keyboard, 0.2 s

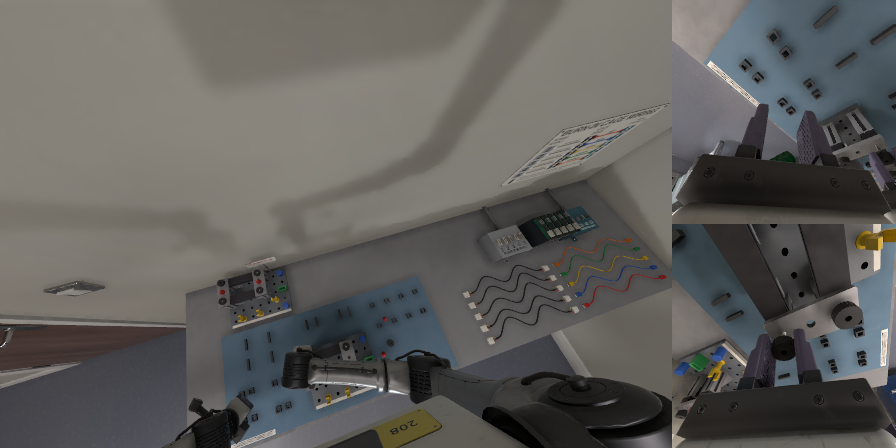R -99 855 -89, 0 100 0, 3 0 -100, 24. L -276 825 -214, 0 100 0, 55 0 83, 36. Base. Camera 1011, 0 90 43, 100 0 0

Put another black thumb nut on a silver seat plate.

R> f4 x24
